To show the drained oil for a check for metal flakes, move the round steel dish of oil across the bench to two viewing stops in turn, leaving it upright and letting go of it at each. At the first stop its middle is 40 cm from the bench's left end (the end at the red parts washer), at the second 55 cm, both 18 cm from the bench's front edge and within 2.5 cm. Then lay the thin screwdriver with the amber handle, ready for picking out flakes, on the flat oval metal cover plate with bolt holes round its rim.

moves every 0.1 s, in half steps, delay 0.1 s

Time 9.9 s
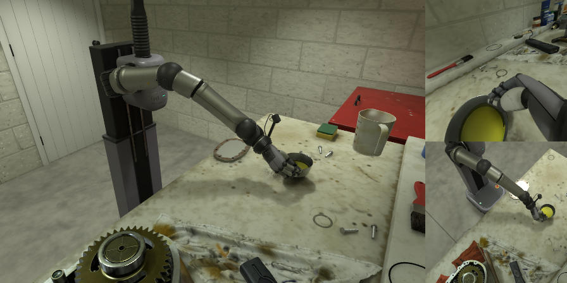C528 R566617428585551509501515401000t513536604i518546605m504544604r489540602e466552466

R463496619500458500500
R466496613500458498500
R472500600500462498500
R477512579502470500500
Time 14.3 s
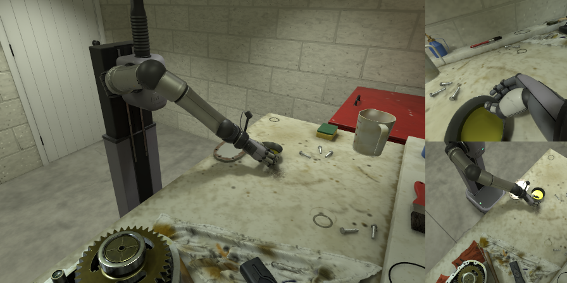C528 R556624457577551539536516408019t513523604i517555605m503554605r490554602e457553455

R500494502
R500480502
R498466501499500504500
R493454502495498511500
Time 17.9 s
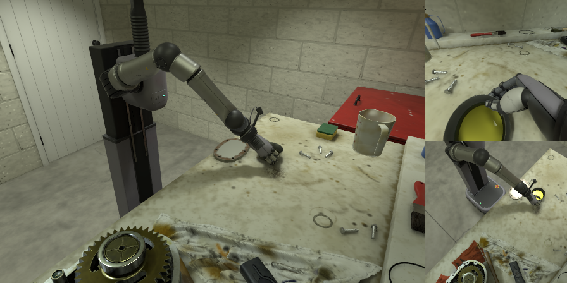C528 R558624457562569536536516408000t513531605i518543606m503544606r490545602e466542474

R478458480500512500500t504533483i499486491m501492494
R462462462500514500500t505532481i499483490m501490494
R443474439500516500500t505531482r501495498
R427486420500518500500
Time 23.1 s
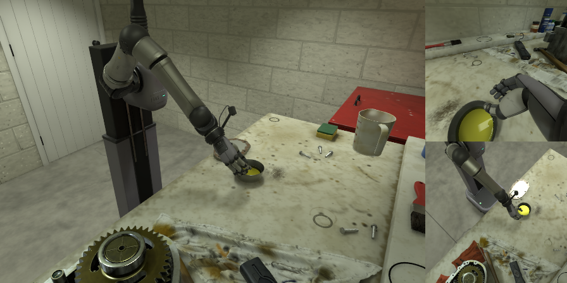C528 R528613425568571519511516402020t513523604i518555605m504556605r490556602e445529462

hold
Ri499501500
Rt499495502i499507502m500495497r500498499
Rt499484502i498519502m500486486r500487492
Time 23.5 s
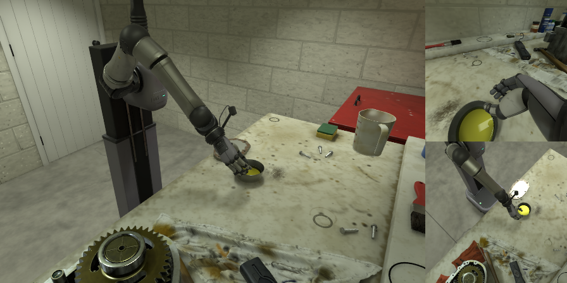C528 R528613425568571519511516402021t513522605i517557606m504555604r490556602e445529462

Rt499473501i496527500m501481470r501480477
Rt500472498i496525497m502486467r502481462
Rm501497476r501491465
Ri499507498m500499489
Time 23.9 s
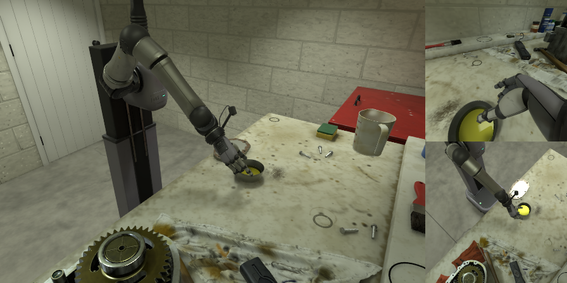C528 R528613425568571519511516402056t512493604i513587605m505536569r491533564e445529462

Rm500499495
Rm500500496r500500497
R496496501t500509501i499494501
R484494496498506500500t500516501i499488501
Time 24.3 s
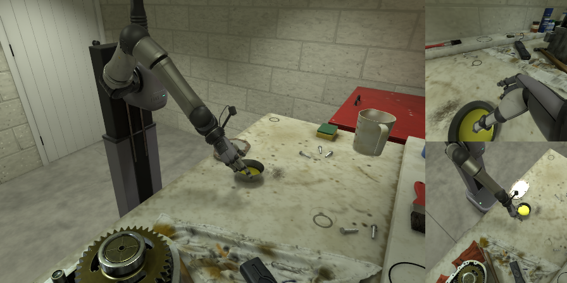C528 R528613425568571519511516402059t512490603i513588604m505536563r491534557e445529462

R468492486498514501500i500488501
R447488473496524501500t500511500i500492499
R429484462495532503500t500512500i500492499
R412484454495540503500t500514500i500490500
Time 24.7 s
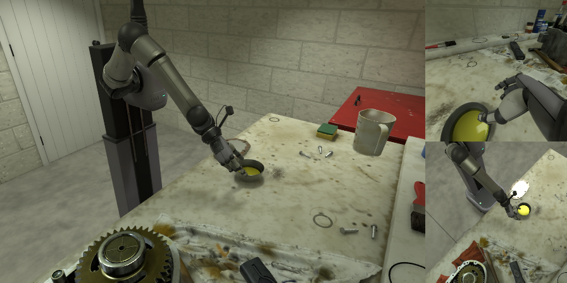C528 R522612422569571512502514401035t513507605i513574605m505537562r491534556e443526464

R404486448493544502500t500512500i500488500
R398488444493546502500t500505500i500491500e482476516
R398492444493546502500t501508498i501489498m500500499r500500499e485482513
R398494444493548502500t500502500i500496500m500500501e491486510
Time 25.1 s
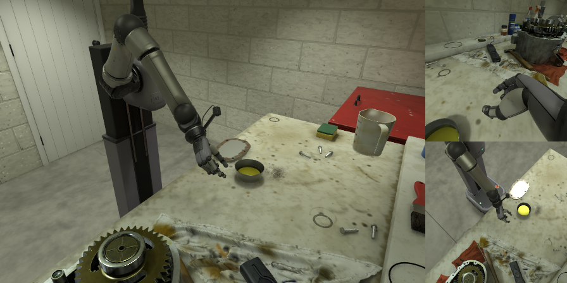C528 R506610412569572492477511403017t513520605i513561605m505537562r491534556e440521467

R398498444493548502500t501508498i501491498m500500499
R399502442493548504500t499497501i499502501m500500501
R401506443493546504500t500505499i500494499m500500499
R401510443493546504500t499496501i499503501m500500501
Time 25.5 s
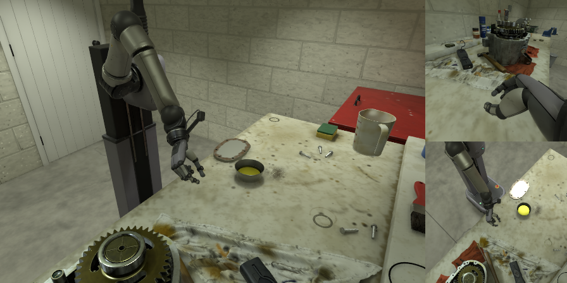C528 R489610401563572471451507413010t513524604i513556605m505537562r491534555e440520467

R400512445493546502500
R401516443493548502500
R402518445495548503500
R408520447495544503500
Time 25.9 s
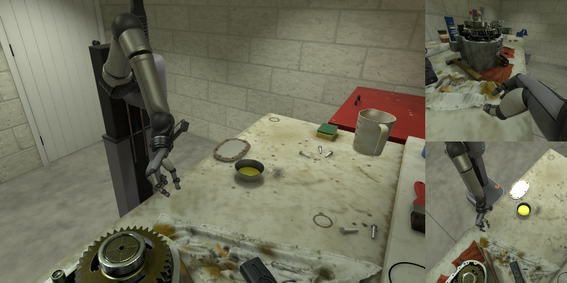C528 R471613390551572453430503429013t512521605i512557605m505537563r491534555e441523465

R419520453495538503500
R437516464495530503500
R455510475495522503500
R476504488
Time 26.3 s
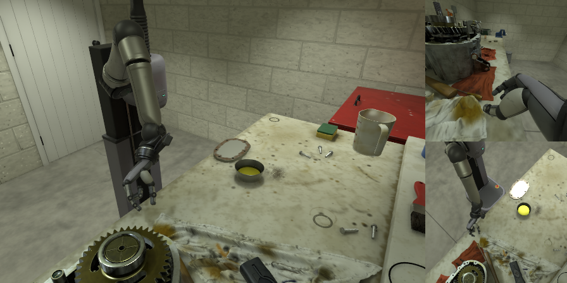C528 R458616381539571441416501446014t512521605i512558605m505537563r491534555e442527461

hold
R498498501500502500500
hold
hold
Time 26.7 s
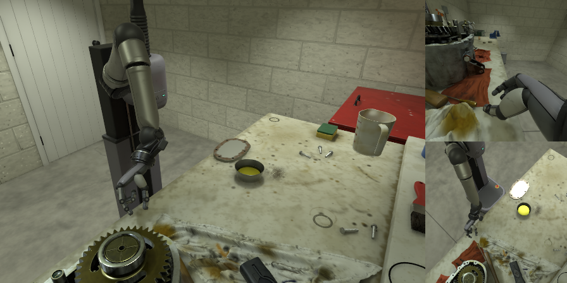C528 R456616380536571439414500449014t512521605i512558605m505537563r491534555e442528460

hold
R506508493
R512518482
R521536464
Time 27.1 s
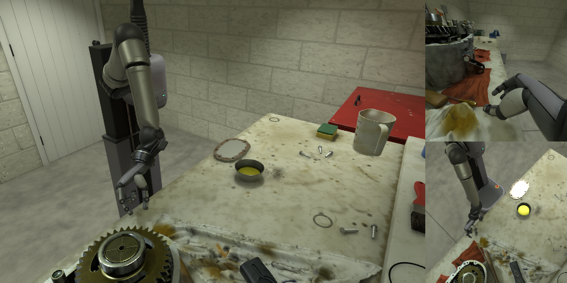C528 R456618379536571439414500449014t512521605i512558605m505537563r491534555e442529459

R528546453500498500500
R528550451
R524544459
R519534472
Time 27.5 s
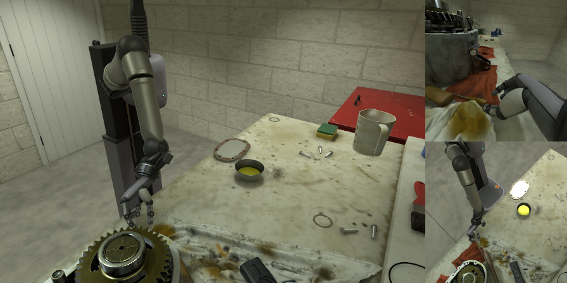C528 R460625372536571440414500449014t512521605i512558605m505537563r491534555e445539454

R514524483
R508512492
hold
R500502500
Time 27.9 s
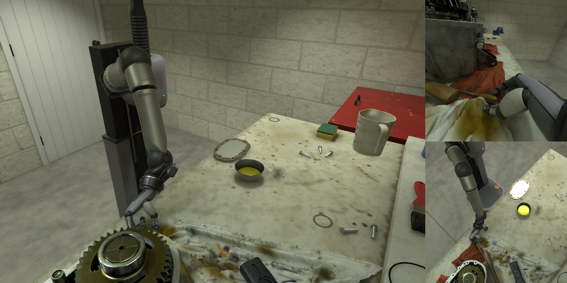C528 R463629368536571439414500449013t513521605i512558605m505537563r491534555e446543452

hold
hold
Rt499506500i500495500
hold
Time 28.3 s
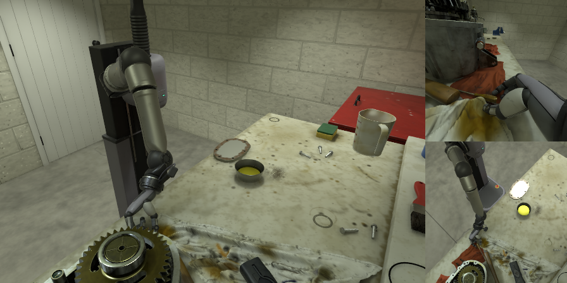C528 R463629368536571440414500448013t513521605i513557605m505537563r491534555e446543452

Ri500495500
Rt499506500i500494500
Rt499506500i500494500
Rt499506500i501493500
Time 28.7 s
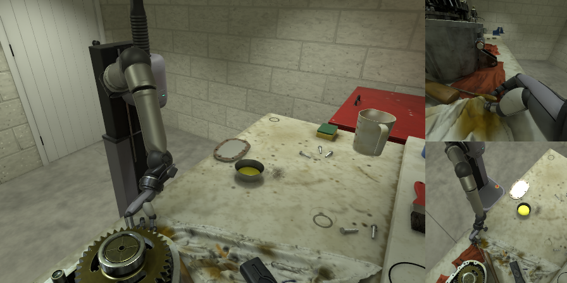C528 R463629368536571439414500449006t513527605i513553606m505537563r491534555e446543452

Rt500505498i501494498
Rt500511496i502487496m500500498r500500499
Rt501517495i503482494m500500497r500500497
Rt501517494
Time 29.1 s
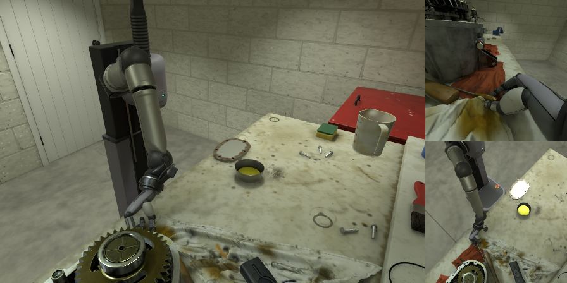C528 R463629368536571439414500448003t514528605i513550606m505537562r491534554e446543452

R498500508m500500497
R493498513m500500497r500500498
R481494526t500516495r500500498
R467486543m500500497r500500498
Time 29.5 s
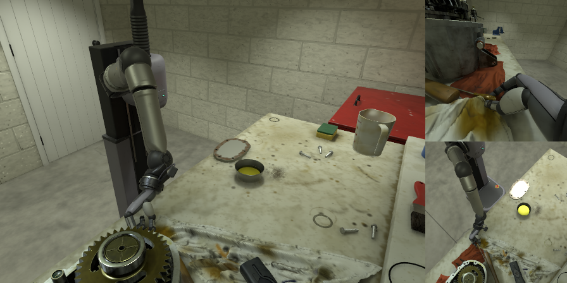C528 R462629369536571440414500448002t514529605i514550606m505537558r491534551e446542452

R458470556t500514496i501485495r500501498
R457450559t500511497i500490497m500500498r500501498e481434535
R465440551t501510497m500500498e480434538
R476442538i502491497r500501499e483446537
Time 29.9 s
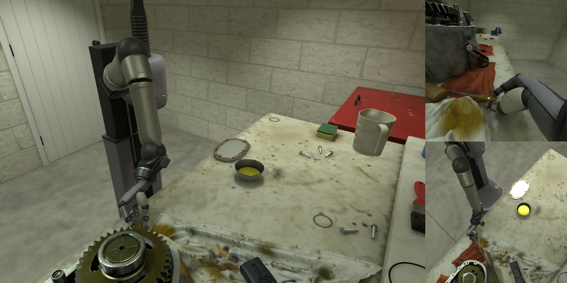C528 R456624377536571440414500448003t511528605i513549606m505537555r491535549e443532457

R487458521t502511497i502490497
R495476511t502510497i501491497m500500501
Rr500500501
hold
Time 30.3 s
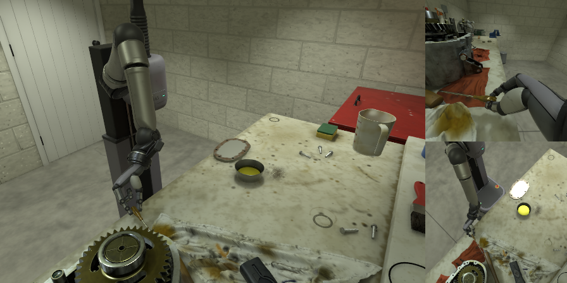C528 R453617381536571440414500448003t511528605i513549606m505537555r491535548e441527461

hold
R504496509500494500500
R510494517500488500500
R519490531500476500500
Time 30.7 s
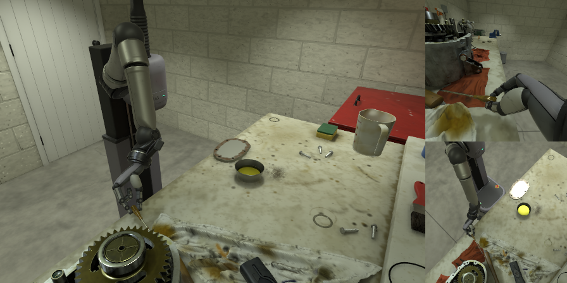C528 R454617382537571440415500447003t511528605i513549606m505537555r491535549e441527461

R528486544498468500500
R536484554498460500500
R539482559500454500500
R543480562500452500500
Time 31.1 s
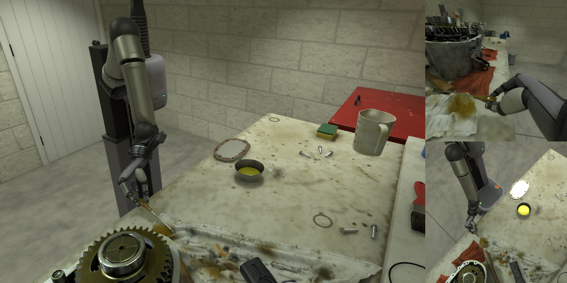C528 R459615389548571448426500432003t511528605i513549606m505537555r491535549e435522463

R542480564500452500500
R547478569500452498500
R551478576500452498500
R556476582500452500500
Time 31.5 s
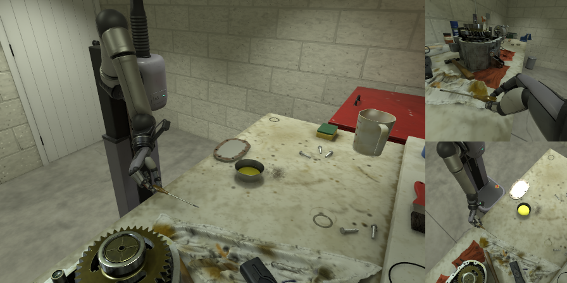C528 R466612400560571463448500414003t511528605i513549606m505537555r491535549e426518464

R558478584500452500500
R560480583500450500500
R557482580500450500500
R555484577500450500500
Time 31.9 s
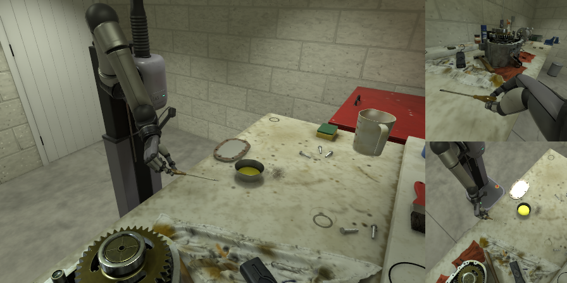C528 R476609415568571482475500403003t511528605i513549606m505537555r491535549e420515466

R552486572500452500500t502511497
R551488570500452500500t502510497
R548490565500452500500
R546492563500452500500
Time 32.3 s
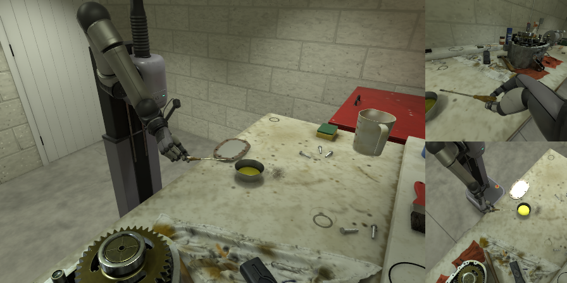C528 R485606427570571502503500400003t511528605i513549606m505537555r491535549e415515465

R545496558500452500500
R542498556500452500500
R541502553500452500500
R542506556500452498500
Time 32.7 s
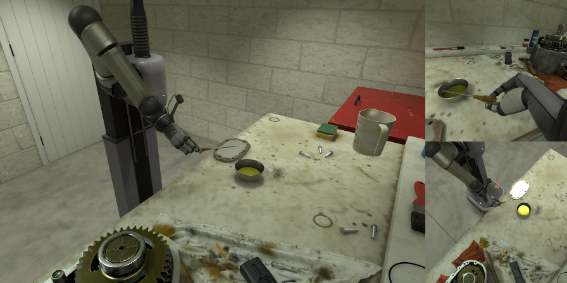C528 R492606438567571521531500405003t511528605i513549606m505537555r491535549e410519460

R547512561500452498500
R556526573502454500500
R563542581500458500500
R564558585500464500500t502512497i501490497
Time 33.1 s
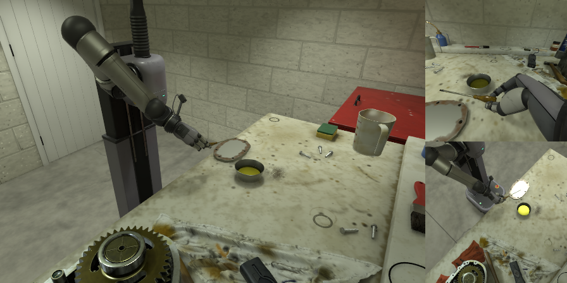C528 R500609449559571539556500417003t511528605i513549606m505537555r491535549e412526453

R559568580500472500500t502513496i502489496m500500499r500500499
R544566564500480500500t502514496i502488496m500501498
R530556544t503515495i503486495r500501498
R518544527t503517495i503485495
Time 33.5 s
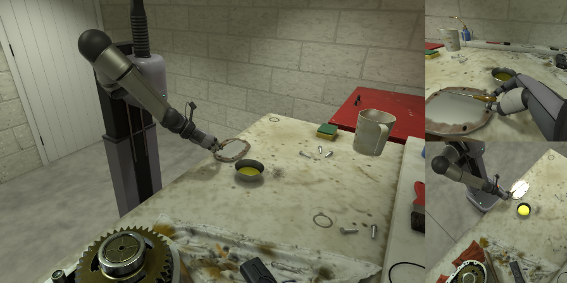C528 R510621463551571548569500427003t511528605i514549606m505538554r491536548e425534448

R508532516t502513496i501489496m500500499
R504520509t503510497i500492497
Rt503509498m500499501r500499501
hold
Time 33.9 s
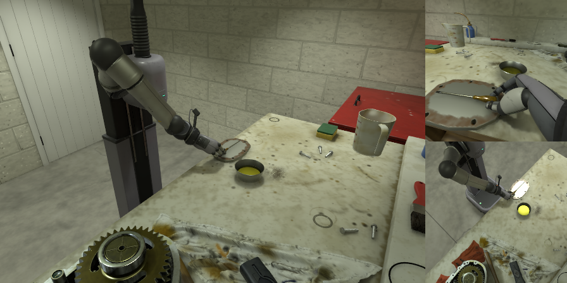C528 R511625465551571548569500427003t511528605i514550606m505538553r491536547e429537447

Rm500500502r500499502
hold
Rt501508498i500493498m500500501
Rt500502499i500498499m500500499r500500499
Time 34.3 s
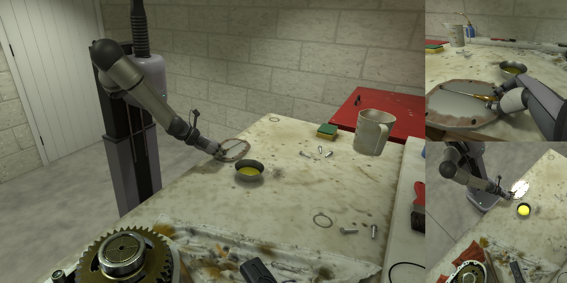C528 R511625465551571548569500427003t512528605i514549606m505538555r491535549e429537447

Rt500499500i500501500
Rt500498500i501502500
Rt500497500i500503500
Rt500495500i500504500
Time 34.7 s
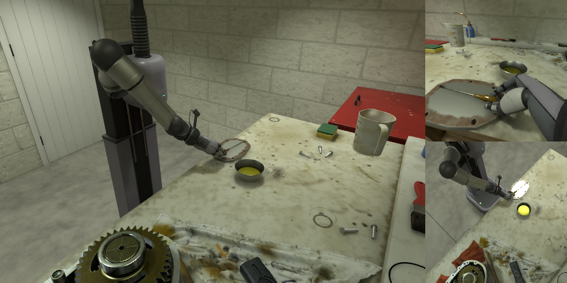C528 R511625465551571548569500427006t512526605i514552606m505537554r491535548e429537447

Rt500493499i499506499m500498503r500499503
Ri499504499m500499503r500499505
Rt500498499
Rt501501500m500500506r500500504
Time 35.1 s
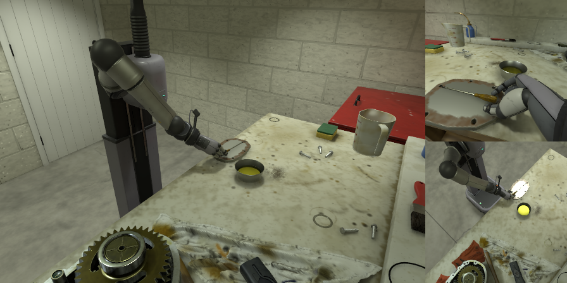C528 R511626465551571548569500427014t512520605i513557605m505536556r491534552e429537447

Rm500500505r500500503
R500488500i500499500
R497472497
R494448492m500501501
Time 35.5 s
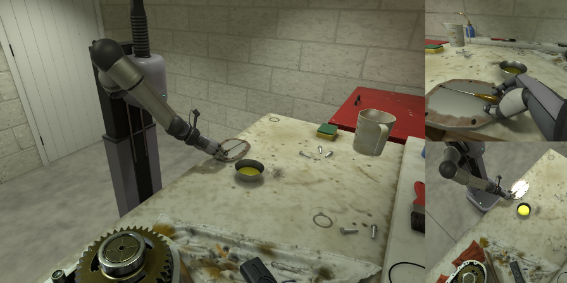C528 R511624464551571548569500427012t513522605i513557605m505536561r491534555e428536448

R493428488
R491410479
R492398473
R493398469
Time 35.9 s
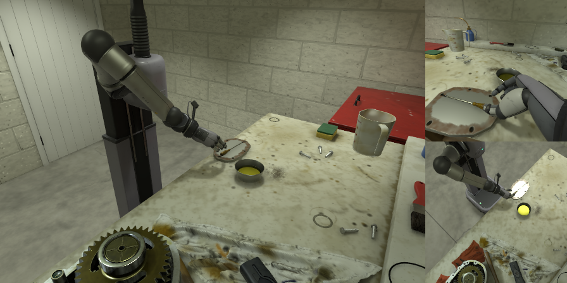C528 R509613461551571548569500427013t513522605i513557605m505537562r491534555e418528451

R494408472
R495428478
R497448485
R499470494
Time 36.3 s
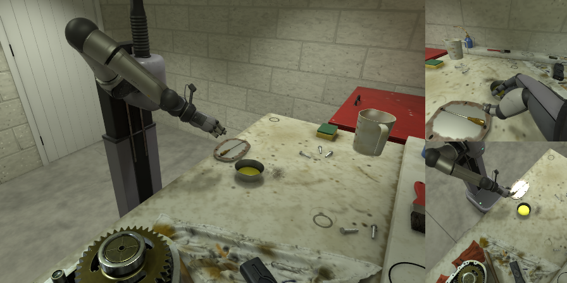C528 R508598457551571548569500427013t513522605i513557605m505537562r491534555e410523455

R500486498
hold
hold
hold
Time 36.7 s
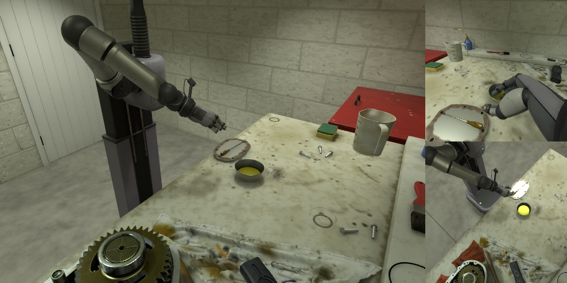C528 R508596456551571548569500427013t513522605i513557605m505537562r491534555e409523456

hold
hold
hold
hold
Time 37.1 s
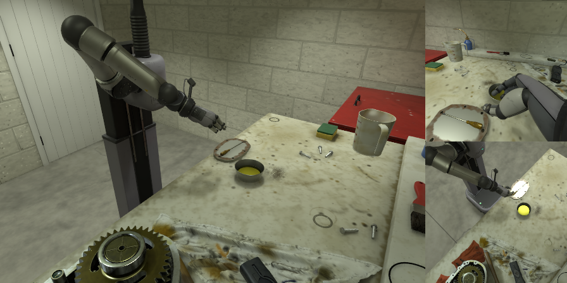C528 R508596456551571548569500427013t513522605i513557605m505537562r491534555e409523456

hold
hold
hold
hold
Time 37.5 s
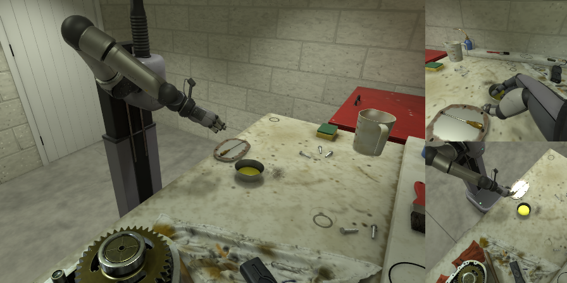C528 R508596456551571548569500427013t513522605i513557605m505537562r491534555e409523456

hold
hold
hold
hold
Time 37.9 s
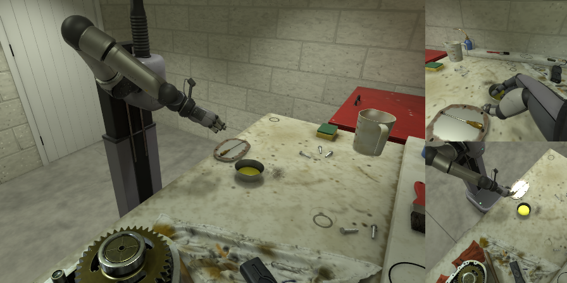C528 R508596456551571548569500427013t513522605i513557605m505537562r491534555e409523456

done
